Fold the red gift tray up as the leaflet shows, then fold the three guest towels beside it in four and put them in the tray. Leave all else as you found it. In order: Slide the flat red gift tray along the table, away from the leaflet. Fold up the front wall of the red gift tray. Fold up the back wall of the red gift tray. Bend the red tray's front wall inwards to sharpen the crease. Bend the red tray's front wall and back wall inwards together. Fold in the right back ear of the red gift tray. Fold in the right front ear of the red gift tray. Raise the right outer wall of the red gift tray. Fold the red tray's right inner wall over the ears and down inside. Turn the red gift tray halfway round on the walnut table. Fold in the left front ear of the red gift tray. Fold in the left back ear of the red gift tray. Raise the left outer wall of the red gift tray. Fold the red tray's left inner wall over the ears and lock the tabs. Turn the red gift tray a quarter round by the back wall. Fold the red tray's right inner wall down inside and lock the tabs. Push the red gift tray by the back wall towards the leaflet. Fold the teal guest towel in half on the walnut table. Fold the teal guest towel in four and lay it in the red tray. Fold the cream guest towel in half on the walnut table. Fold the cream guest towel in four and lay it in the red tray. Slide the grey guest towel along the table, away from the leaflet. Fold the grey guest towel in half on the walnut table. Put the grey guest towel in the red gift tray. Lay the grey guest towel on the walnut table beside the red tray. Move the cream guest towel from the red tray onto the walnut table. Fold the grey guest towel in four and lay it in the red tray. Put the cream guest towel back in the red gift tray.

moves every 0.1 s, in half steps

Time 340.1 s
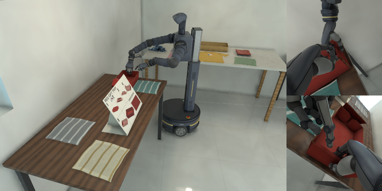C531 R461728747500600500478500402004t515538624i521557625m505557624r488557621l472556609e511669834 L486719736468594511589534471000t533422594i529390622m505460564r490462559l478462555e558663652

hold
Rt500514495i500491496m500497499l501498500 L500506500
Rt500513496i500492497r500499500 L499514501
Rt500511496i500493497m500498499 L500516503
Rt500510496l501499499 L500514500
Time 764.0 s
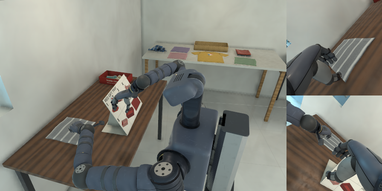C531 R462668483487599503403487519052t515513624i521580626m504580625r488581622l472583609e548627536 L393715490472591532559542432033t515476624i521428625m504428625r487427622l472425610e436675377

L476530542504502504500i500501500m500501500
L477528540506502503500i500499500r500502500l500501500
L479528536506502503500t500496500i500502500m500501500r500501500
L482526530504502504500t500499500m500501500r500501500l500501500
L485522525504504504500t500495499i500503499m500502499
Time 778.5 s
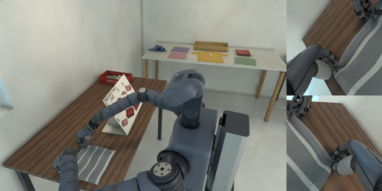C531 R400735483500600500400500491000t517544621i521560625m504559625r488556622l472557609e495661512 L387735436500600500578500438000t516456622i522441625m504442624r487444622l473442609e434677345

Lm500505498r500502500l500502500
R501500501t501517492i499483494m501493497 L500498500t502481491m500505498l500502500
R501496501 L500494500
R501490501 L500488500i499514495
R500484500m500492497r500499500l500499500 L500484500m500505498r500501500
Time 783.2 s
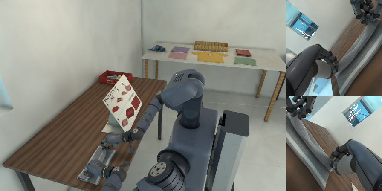C531 R436729470445582517416447486000t518545621i523560627m504556625r488550622l473553609e525677531 L424729426445582516562553442000t516455623i522441626m504444625r487449622l472448609e445691325

R509498497 L509500495
R511500498 L512500495
R511504498 L513502496
R511508498 L510506496
R509510497 L507510499
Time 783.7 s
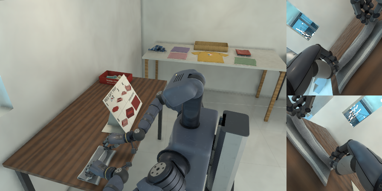C531 R439730470445582517417447486000t518545621i523560627m504556625r488550622l473553609e526678532 L427730424445582516562553442000t516455623i522441626m504444625r487449622l472448609e446692325

R504510499 L504510499
R500508500 L501508499
hold
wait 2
Rt500517492i497482493r500501500 Lt502481491i498516494m501506497l500499500
R503498500t498506498i498490496m500498499r500505500l499504500 L503498500t500492496i498509496m501502498r500496500l500496500
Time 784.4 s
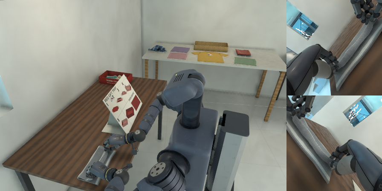C531 R439731470445582517416447486000t518545621i522560626m504556625r488551622l473553609e526679532 L427731424445582516562553442000t516456623i522441626m504444625r487449622l472447609e447693324

R504496499t497491502i498500498m500505500r500512500l500509500 L503496500t499509501i499499499m500495500r500489500l500489500
R504494499t497488503i499501499r500508500l500506500 L504494499t499510502m500496500r500491500l499492500
R506492497t497480503i499507499m500511501r500512500l500508500e499492501 L506492497t499519502i500492500m500489501r500488500l500489500
R509492497t499489502i500505500m500505501r500504500l500506500e500490503 L509492497t500510501i500495500m500495500r500496500l501496500
R510488496t500490500i500509500m500508500r500509500l500509500 L510490496t500511500i500491500m500491500r500491500l500491500
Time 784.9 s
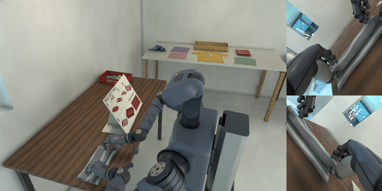C531 R441730469445582517417447486023t515527625i521565625m504565626r488565622l472565609e526678532 L429729424445582516562553442022t515472624i521435625m504435625r487435622l472434609e447692324

R511486498t501498500i500502501m500502500r500503500l500506500 L513486496t500502500i500497500m500498500r500497500l500496500
R513482496t500494500i500507500m500507500r500508500l500509500 L513482496t500507500i500492500m500493500r500492500l500491500
R516480496t500498500i500502500m500503500r500503500l500504500 L516480496t500503500i500497500m500497500r500497500l501496500
R516476496t500493500i500507500m500507500r500507500l500507500 L517476495t500507500i500493500m500493500r500493500l501493500e494492503
R517472495t500498500i500502500m500502500r500502500l500502500 L517472495t500503500i500497500m500497500r500497500l500497500
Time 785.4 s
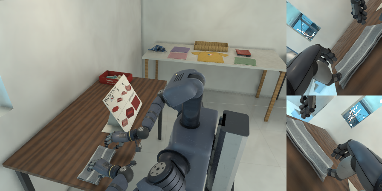C531 R445724468445582517417447486037t515521625i521573626m504573625r487574622l472575609e528676533 L433724423445582516562553442038t515479624i521426625m504427625r487426622l473424609e446691324

R516470494t500494500i500506500m500506500r500506500l500506500 L517470495t500506500i500495500m500494500r500494500l500494500
R516470494t500498500i500502500m500502500r500502500l500503500 L516468496t500503500m500497500r500497500l500497500
R513468496t500495500i500505500m500505500r500505500l500505500e500478506 L513468496t500505500i500496500m500496500r500496500l500496500
R510470496 L509470497
R504480499 L504482499m500498500
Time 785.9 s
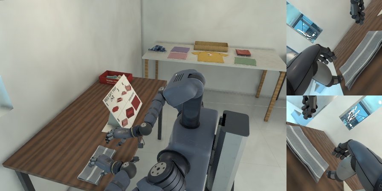C531 R448716467445582517417447486048t515515625i521579626m504579625r487579622l472581609e529672535 L436716422445582516562553442049t515485624i521421625m504421625r487421622l472419609e445690325

L501494499
hold
hold
R500494500498502489500 L491496503495500488500
R500486503494504476500 L483492502491500478500i500499500r500499500
R500480503493504471500 L480486502490500474500
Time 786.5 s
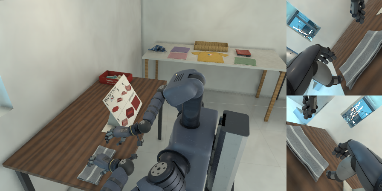C531 R449715467452587516412454488049t515515625i521579626m504579625r487580622l472581609e528668535 L435715422452587514566546441050t515486624i521421625m504421625r487421622l472419609e444687325

R501478504493504471500 L482482501488500473500e481460504
R503474506493504471500 L482476501488500473500e481456506
R503470509493506471500t500499500i500501500l500501500 L483472499490498474500l500499500
R503468509493506471500 L485468498490498474500
R503466509493504471500 L487466498488500473500
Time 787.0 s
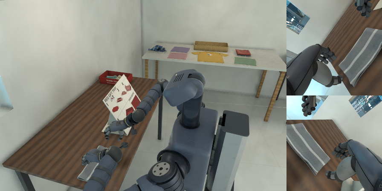C531 R450708469477597511403478494050t515514625i521580626m504579625r487580622l472582609e525657535 L431709421474597504575523438051t515486624i521420625m504421625r487420622l472418610e439677326

R502464511493504471500e499450499 L489462497488500473500e490480507
R504462513493504471500m500501500r500501500 L489460497488500473500t500501500m500499500e487462507
R505460512493504471500 L490458495488500473500
R505460512493506471500 L490456495490500474500
R505458514493506471500 L493456496490500474500
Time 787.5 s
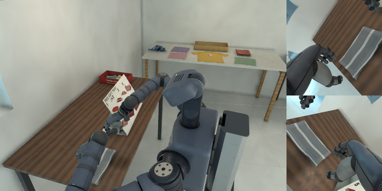C531 R452698472503600505400503499051t515514625i521580626m504580625r487581622l472582609e525645534 L429698420499600494577497437052t515487624i521420625m504420625r487420622l472418610e436667329

R505458514492504474500 L493454493490500477500
R508454514494506484500 L496450490495500483500
R511452515497508497500 L500446489502498493500
R515446516500510511500e532476508 L502438482508496506500
R519442518503512521500 L504432477512496516500
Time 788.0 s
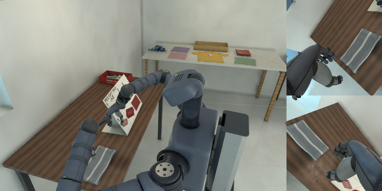C531 R454685476512599500401512505051t515514625i521580626m504580625r487581622l472582609e528639534 L428684417510599492577488438052t515487624i521420625m504420625r487420622l472418610e435661329

R519436521503514524500 L507424472516496520500
R519432523502514526500 L507418469516496520500
R519428526503512527500 L507412466516496520500
R517432525503512524500 L507414466515496519500
R512456513501508516500 L506446478508498512500e511478476
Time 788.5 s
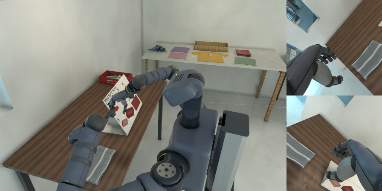C531 R459667482488599502402488517051t515514625i521580626m504580625r487581622l472582609e541636538 L429662409491599507580512441052t515487624i521420625m504420625r487420622l472418610e439653320

Le505488490
L497500500500500500500
L497502503
hold
hold
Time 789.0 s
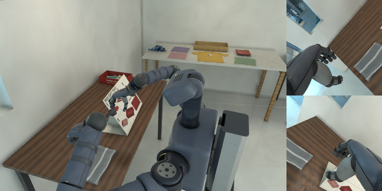C531 R459665482486599502403486518051t515514625i521580626m504580625r487581622l472582609e542635538 L430660408489599508580514441052t515487624i521420625m504420625r487420622l472418610e440652319

R503498500
hold
hold
hold
hold
B500500498
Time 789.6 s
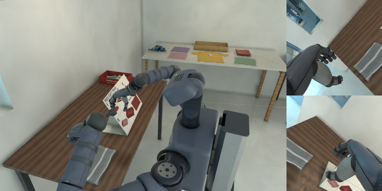C531 R459665482486599502403486518051t515514625i521580626m504580625r487581622l472582609e542635538 L430660408489599508580514441052t515487624i521420625m504420625r487420622l472418610e440652319

B500500493
B500500485
R501500501 B500500476
R503500503 B500500469
B500500462
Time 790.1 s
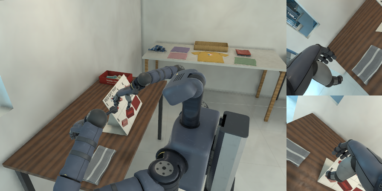C531 R465665488486599503404486525051t515514625i521580626m504580625r487581622l472582609e551635538 L430660416490599509576514436052t515487624i521420625m504420625r487420622l472418610e435652326

L501500501 B500500455
B500500448
R501500501 L500500503 B500500442
B500500437
B500500432
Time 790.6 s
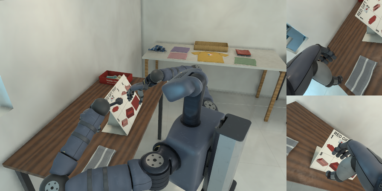C531 R484665504487599506411486543051t515514625i521580626m504580625r487581622l472582609e578635536 L436660440492599511561514422052t515487624i521420625m504420625r487420622l472418610e422652351

B500500427
B500500423
R503500500 B500500421
B500500418
B500500416
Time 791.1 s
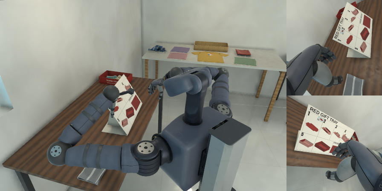C531 R516665519489599509427486567051t515514625i521580626m504580625r487581622l472582609e616635523 L452660472495599513537514408052t515487624i521420625m504420625r487420622l472418610e413652390

B500500415
B500500415
B500500416
B500500417
B500500419
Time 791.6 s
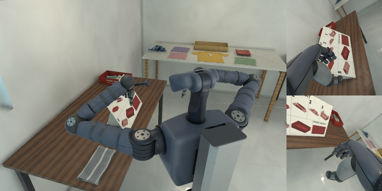C531 R555665525493599512451486586051t515514625i521580626m504580625r487581622l472582609e651635497 L479660499499599514507514401052t515487624i521420625m504420625r487420622l472418610e417652434

B500500422
B500500426
B500500430
B500500434
B500500440
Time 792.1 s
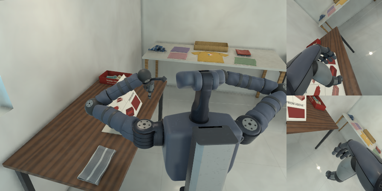C531 R588665519496599514476486596051t515514625i521580626m504580625r487581622l472582609e673635467 L508660515503599513480514403052t515487624i521420625m504420625r487420622l472418610e431652469

B500500446
R497500500 B500500453
B500500459
B500500466
L499500499 B500500474
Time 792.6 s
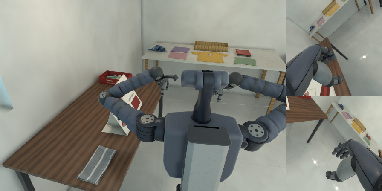C531 R607665511499599514493486599051t515514625i521580626m504580625r487581622l472582609e682635445 L528660521505599513463514408052t515487624i521420625m504420625r487420622l472418610e444652489

B500500482
R496498501 L496500498 B500500490
B501500496
R499500501 B504500500
B509500501
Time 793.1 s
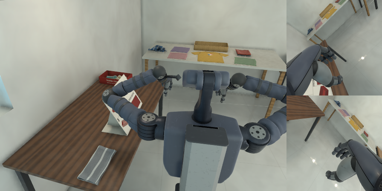C531 R611665510499599514496486599051t515514625i521580626m504580625r487581622l472582609e683635442 L532660522506599513460514409052t515487624i521420625m504420625r487420622l472418610e447652493

B514500501
B519500500
B525500500
L500500503 B530500500
B535500500
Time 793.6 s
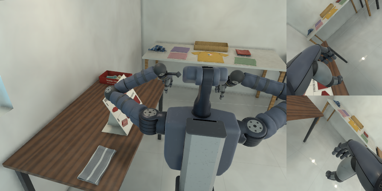C531 R613665521499599514496486599051t515514625i521580626m504580625r487581622l472582609e686635453 L534660533506599513460514409052t515487624i521420625m504420625r487420622l472418610e449652504

B539500500
B544500500
B548500499
B552500499
B555500500
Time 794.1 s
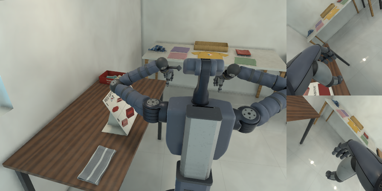C531 R618665545499599514497486599051t515514625i521580626m504580625r487581622l472582609e690635476 L539660557506599513460514409052t515487624i521420625m504420625r487420622l472418610e454652528

B559500500
B563500500
B566500499
B568500499
B570500499
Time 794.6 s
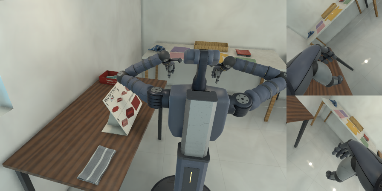C531 R625665578499599514497486599051t515514625i521580626m504580625r487581622l472582609e697635509 L546660591506599513460514409052t515487624i521420625m504420625r487420622l472418610e461652561

B571500500
B573500500
B574500500
B576500500
R500500500 B576500499
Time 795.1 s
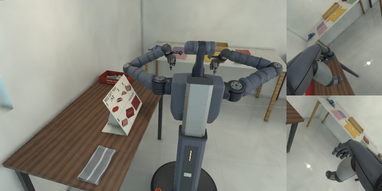C531 R632665617499599514497486599051t515514625i521580626m504580625r487581622l472582609e705635548 L554660629506599513460514409052t515487624i521420625m504420625r487420622l472418610e468652600

B576500499
B575500499
B574500500
B573500500
B572500500
